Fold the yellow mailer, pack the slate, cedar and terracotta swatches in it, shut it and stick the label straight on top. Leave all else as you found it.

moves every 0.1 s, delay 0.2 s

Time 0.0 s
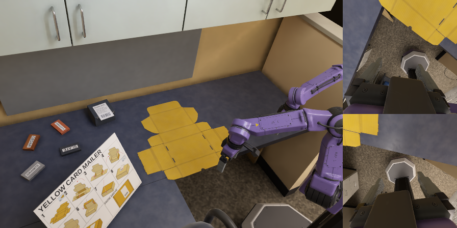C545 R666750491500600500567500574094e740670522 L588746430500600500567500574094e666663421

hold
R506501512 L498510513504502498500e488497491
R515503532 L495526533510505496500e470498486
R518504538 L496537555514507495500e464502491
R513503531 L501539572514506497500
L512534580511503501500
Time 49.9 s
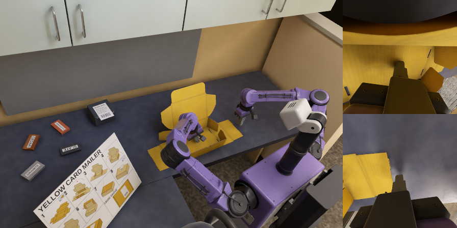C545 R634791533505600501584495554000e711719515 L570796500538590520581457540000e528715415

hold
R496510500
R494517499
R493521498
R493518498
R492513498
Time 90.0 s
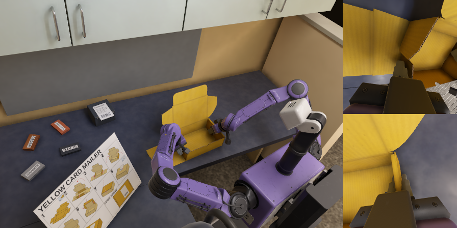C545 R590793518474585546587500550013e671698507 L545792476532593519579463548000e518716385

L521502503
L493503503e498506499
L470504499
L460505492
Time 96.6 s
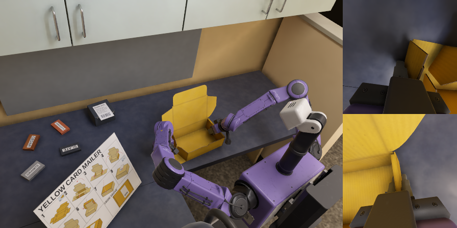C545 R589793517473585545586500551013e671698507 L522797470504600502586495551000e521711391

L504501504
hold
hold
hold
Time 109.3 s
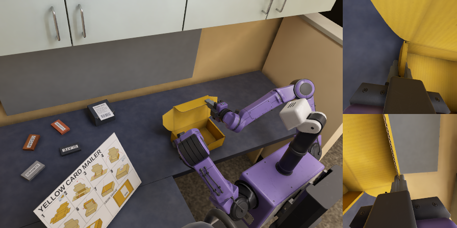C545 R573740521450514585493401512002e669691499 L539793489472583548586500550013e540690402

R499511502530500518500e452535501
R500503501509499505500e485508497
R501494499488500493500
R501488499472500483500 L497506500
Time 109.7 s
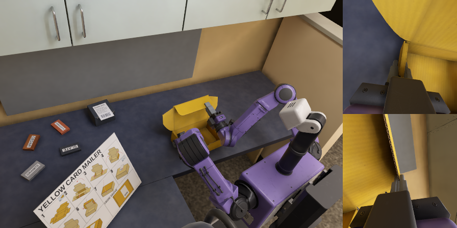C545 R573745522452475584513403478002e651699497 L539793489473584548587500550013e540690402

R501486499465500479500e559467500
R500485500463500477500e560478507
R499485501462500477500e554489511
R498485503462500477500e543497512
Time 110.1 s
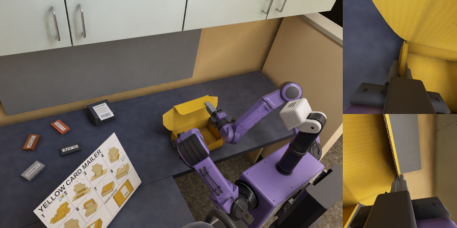C545 R573743522450492586504400493002e660692495 L539793489473583548587500550013e540690402

R498487503465499480538
R498491502476499486500
hold
hold
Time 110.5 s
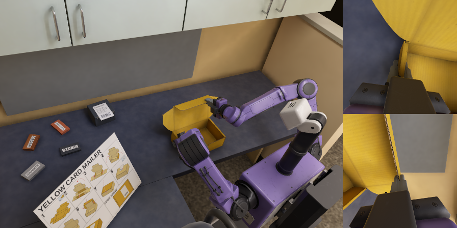C545 R573739522453533582483406528002e674690499 L539793489473583548587500550013e540691402

hold
R498500500499500500500
hold
hold
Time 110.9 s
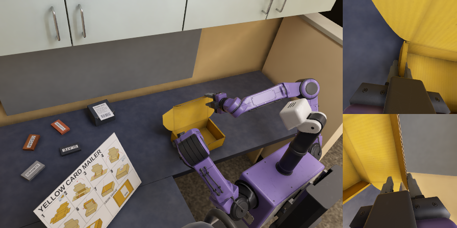C545 R573737522456550575475413543040e676690499 L539793489472583548586500550013e540691402

hold
R499501501
R499500500 L497506500501500501507
R508491487 L498502500498500499500
R518479469 L500498500495500497527
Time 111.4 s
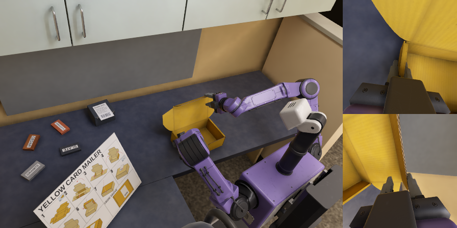C545 R573737522456550575475413543040e676690499 L539793489472583548586500550013e540691402

R523466452e520478476 L500496500494500497500
R522458443e518476470 L501494501
R519454439e512478470 L501481501
R516453439e505485477 L501464500
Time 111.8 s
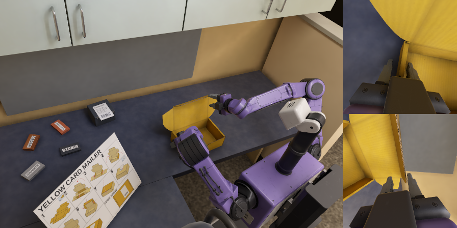C545 R577732516456550575475413543040e680686496 L539792489474586544586500550040e540690402

R511463452e501491487 L501448500
R507477470 L501442500
L501453500500501499500
R501497496 L501471501
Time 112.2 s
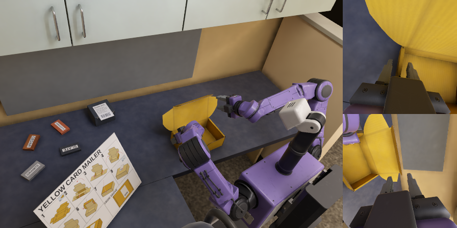C545 R581719498456550575475413543040e683681488 L539784489474586543586500550040e541689398

hold
hold
hold
L500499500
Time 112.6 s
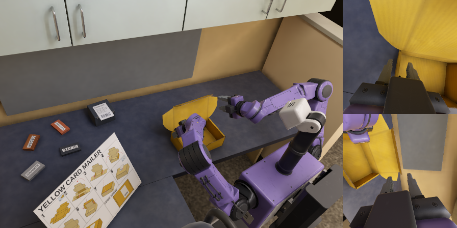C545 R582716494456550575475413543040e682681488 L539772489476587544587500550040e541687391

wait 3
R501500499 L500500499
R501499499
hold
R501499499 L500500499
hold
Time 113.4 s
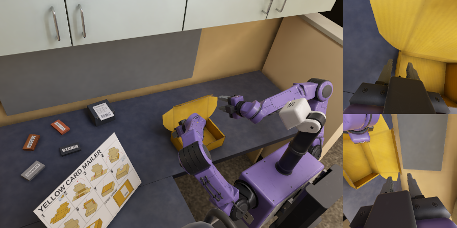C545 R582716494456550575475413543040e682681488 L539772489476587544587500550040e541687391

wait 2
R500496500e500496501 L500496500e500496500
R500490500e500490501 L500490500e500490501
R500482500e500482501 L500481500e500482501
R500474500e500476500 L501474500e500475500
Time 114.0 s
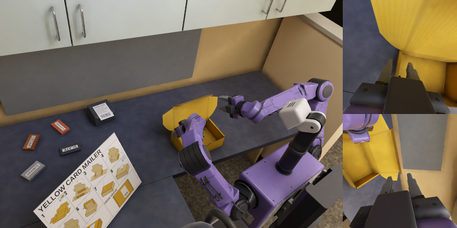C545 R582716494456550575475413543040e683680487 L539772489476587544587500550040e541687391

R500467500e501472499 L501467500e501471498
R500465500e501470499 L500466500e501470498
R500467500e501470499 L500467500e500470499
R500469500e500470500 L500469500e500470500
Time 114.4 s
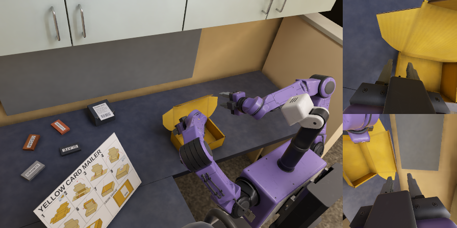C545 R582709494456550575475413543040e683674488 L539765489476587544587500550040e541680390

R500470500e500470500 L500470500e500470500
R500470500e500470500 L500470500e500470500
R500469500e500470500 L500469500e500470500
R500469500e500470500 L500469500e500470500
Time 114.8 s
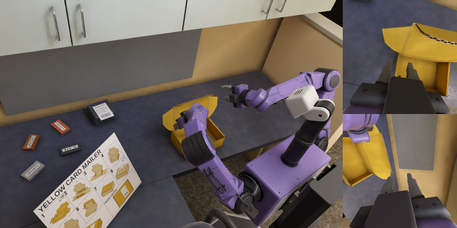C545 R582699494456550575475413543040e683665487 L539755489476587544587500550040e541671390

R500471500e500470500 L500470500e500470501
R500470500e500470500 L500470500e500470500
R500471500e500470500 L500471500e500470501
R500470500e500470500 L500470500e500470500
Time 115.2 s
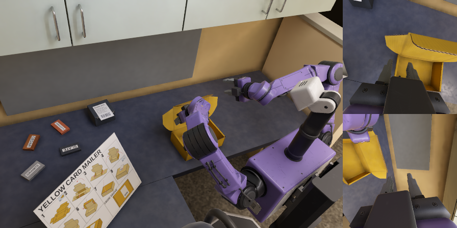C545 R582691494456550575475413543040e683656487 L539747489476587544587500550040e541662390

R501471499e500470500 L500471500e500470501
R501471499e500470500 L500470500e500470501
R501471500e500470500 L500471500e500470501
R500474500e499470501 L500474500e500470502
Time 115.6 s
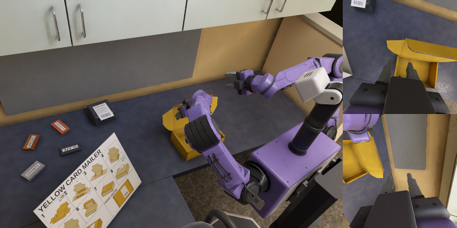C545 R582681494456550575475413543040e683647487 L539737489476587544587500550040e541653390

R500479500e499474501 L500480500e499474503
R500487500 L500487499e499483502
Le500491501
hold
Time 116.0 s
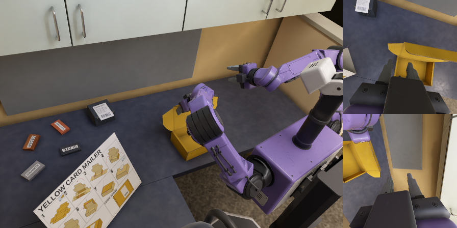C545 R583673494456550575475413543040e683638488 L539729489476587544587500550040e541644390

L500499500
R500499500
hold
hold
B501500502
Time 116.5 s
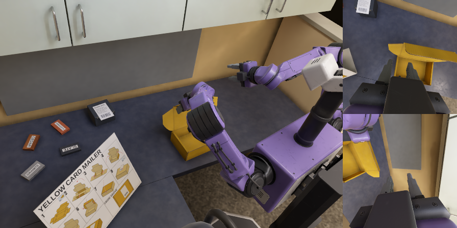C545 R583671494456550575475413543040e682636488 L539727489476587544587500550040e541642391

B507500511
B516500527
B526501543
R495502502 L496502501 B534502557
L496502500500499500500 B541502566
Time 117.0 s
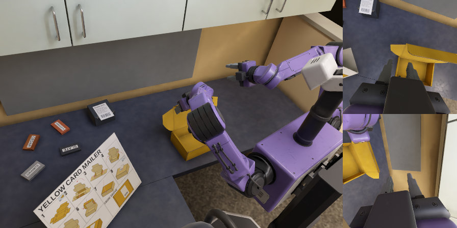C545 R579671494454550574474413542040e678636491 L536727487474586543585500552040e540642390

B545503572
B547503576
R500499499 L500499499 B547503576
B544503570
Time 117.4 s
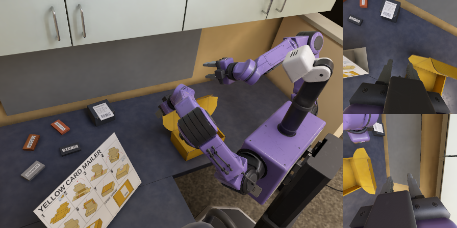C545 R553671493442550564466413537040e652636507 L511727479467587537574500567040e534642383

B538502563
B531502551
B523501536
L503498501 B513501520
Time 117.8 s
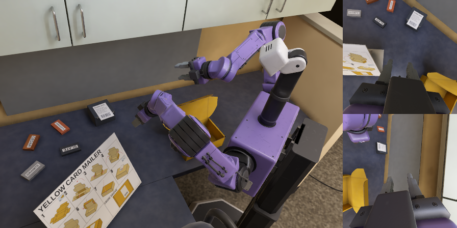C545 R524671486430550551459414530040e619636520 L486728464460587530559500581040e528642374

R503499501 B504500503
R504499501 L503498502 B499500489
B497500476
R502499501 L501499502500501500500 B497501463
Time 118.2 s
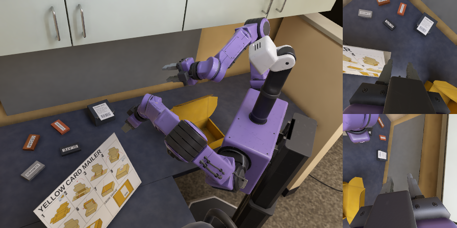C545 R515671482427550546457414527040e607636523 L479728458458587527553500585040e527642372

R500500502 L500500502 B496501451
B496501441
R501500502 L501500502 B495501432
B494501426
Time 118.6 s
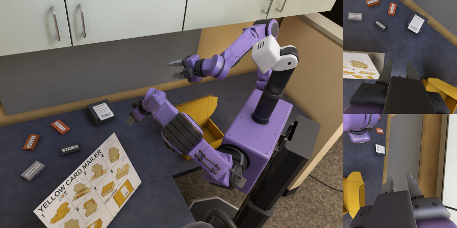C545 R522671491431550553460413530040e617636522 L483727470461586531562500579040e523642380

B494501421
B494501419
B494501417
B494501419
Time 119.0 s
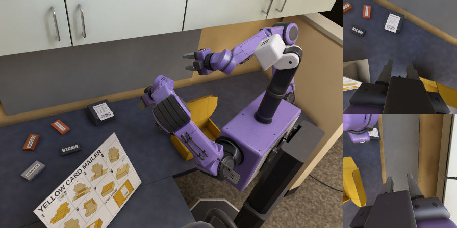C545 R538671507444550566467413538040e638636519 L497727495468586539576500564040e516642398

R501500500 B494501423
B495501429
B495501436
B496501445
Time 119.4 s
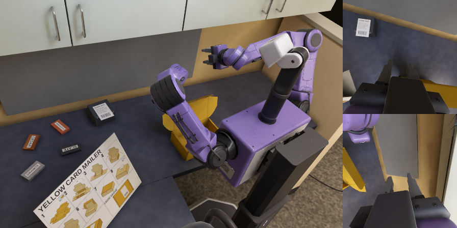C545 R560671521460550577477413544040e660636510 L516727518477587545589500545040e514642420

B497501456
R499500499 L499500499 B498501469
R498500499 B499501482
L498500499
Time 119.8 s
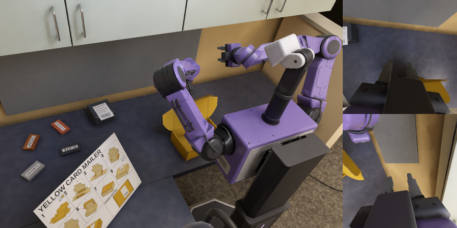C545 R576671527472550582484413547040e674636500 L532727531484587548595500532040e515642435

hold
R498500500
hold
hold
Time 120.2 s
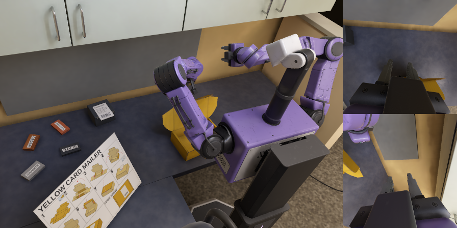C545 R580671528475550583486413548040e676636498 L537727534486586548596500527040e515642438

hold
L500500499
hold
hold
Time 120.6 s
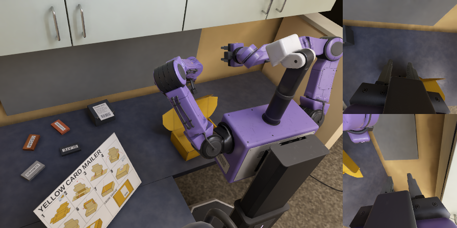C545 R580671528475550583486413548040e676636498 L537727534486586548596500527040e515642438

hold
R515521500494507503500e505501501 L476508490499491499504 B500500500
R530542501488515505500e509506508 L453516480497481497508
R543560502482522507500e513508511 L432523471496473496500
R547567503479526508500e515509512 L423526467495469495503
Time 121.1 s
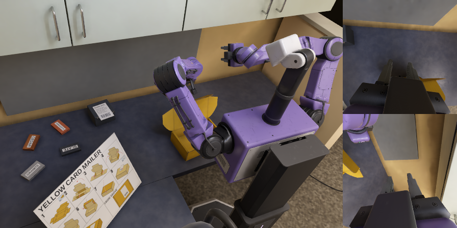C545 R581672528476551583487414549040e676636498 L536727533486587548596500529043e515642438

R549570504478527508500e515509510 L421528465495468496500
R551571505478528507500e516510511 L420529464495467496504
R551571506478529507500e517512513 L421529463496467497500
R551570506478529507500e518515516 L421530462496467497504
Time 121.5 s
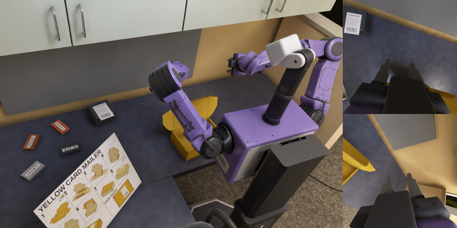C545 R593690529490564576507424565040e680638501 L514735525478589539584497555051e511643433

R549570506478530507500e520519519 L422531461496467497500
R548570506478530507500e522523521 L422532461496467497503
R548570505478531508500e525528522 L423532461496467498500
R547570504478531508500e529532522 L423533461496468498504
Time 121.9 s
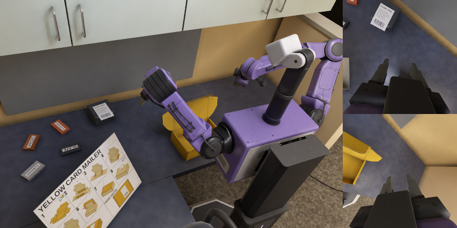C545 R609712531504580560534442574040e686642506 L491744514470592526560497580059e507646430

R546570502478531509500e533536520 L424533461497468499500
R545570500478531510500e537541518 L425534460497468499503
R544570499479530511500e542546514 L425535460498469500500
R543570496479530512500e547550508 L426536461498469500504
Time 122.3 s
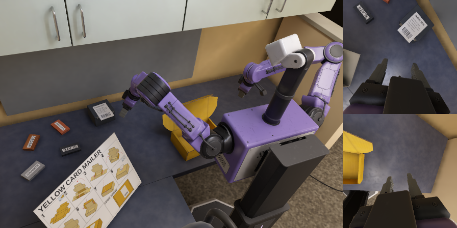C545 R621731532512591541558461571040e694652512 L470752505467593514535499594066e502652432

R541570494480530513500e551556502 L427536461498470500500
R538566491481528513500e550558495 L427537461499471501503
R528549492486521510500 L428538462499471501500
L428540462500472502504
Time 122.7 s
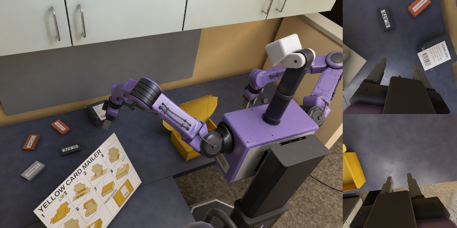C545 R636755532508599513584486552040e708666516 L445764492466594499499501600073e496661435

L428541463501473502500
L431541464501475503500
L449530474501481503500
L470517484
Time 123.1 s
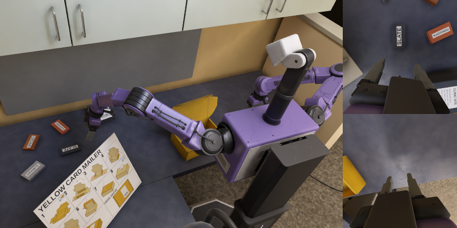C545 R643767530500600500593500536040e718677514 L424776482468594488469502595080e490676440

L488506494
L497501498501499501500
L499500500
hold
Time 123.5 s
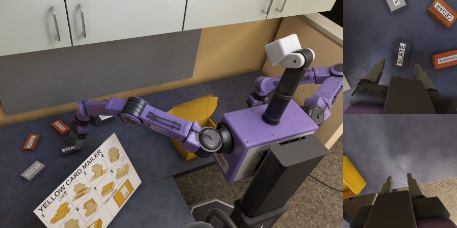C545 R643767529500600500593500536040e718677513 L411784475469593483454501589080e488690443

hold
L499510500
L499518500
L498527500
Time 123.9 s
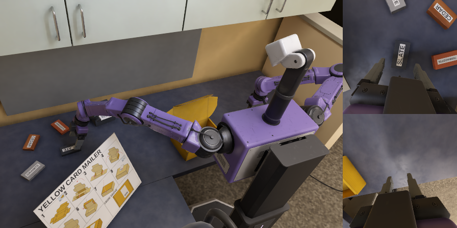C545 R643767529500600500593500536040e718677514 L411784475468593484454500589080e488690443

L497530500500500500494
L497526500
L499519499500500500468
L499510499
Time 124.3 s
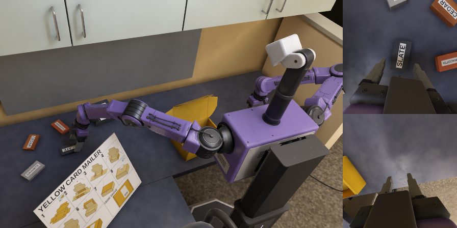C545 R643767529500600500593500536040e718677513 L410790475468593483454500589074e488696445

hold
hold
L500503500
L500495500
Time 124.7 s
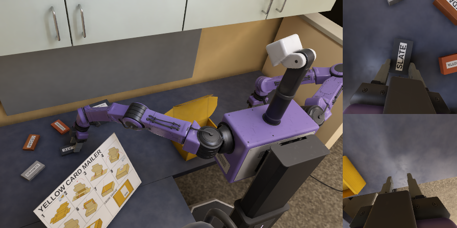C545 R643767529500600500593500536040e718677514 L410794475468593484454500589051e488700446

L500486500e498485492
L500476500
L503468500500500501500
L516465501502500504500
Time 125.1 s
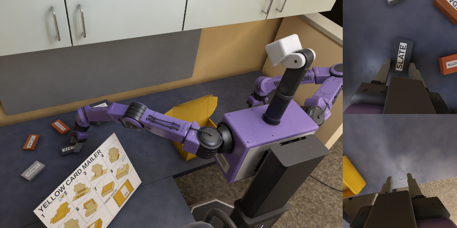C545 R643767529500600500593500536040e718677514 L410793475468593483454500589051e488699446

L532466501503500508500
L548466501504500512500
L559464500504499514500e532417507
L566460497503499515500e547419522
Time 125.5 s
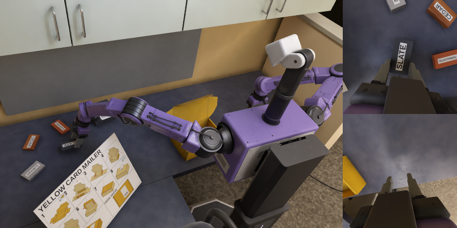C545 R643767529500600500593500536040e718677513 L413784476465593485455497589051e488687442

L570457495501499514500
L572456493499499514500
L573456492497499513500e585444544
L574456492495500512500
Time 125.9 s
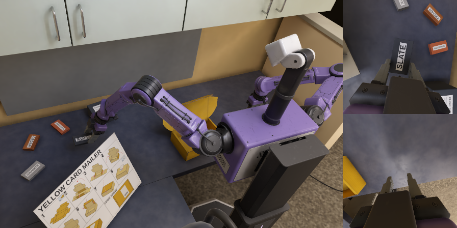C545 R643767529501600500593499536040e717677514 L431773476452587489456487589051e500662446

L574456492493501510500
L574457493492502509500e587467513
L574458493490502507500e582470499
L575459494488503505500e573472485
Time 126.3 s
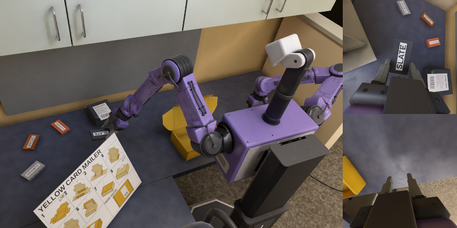C545 R643767530501600500593499536040e717677514 L453760474441580487458484589051e526646458

L576460494486504503500e561473471
R500500500 L576463495485506500500e548475461
L573467495485507498500e533477456
L561474496487507497500e517482459
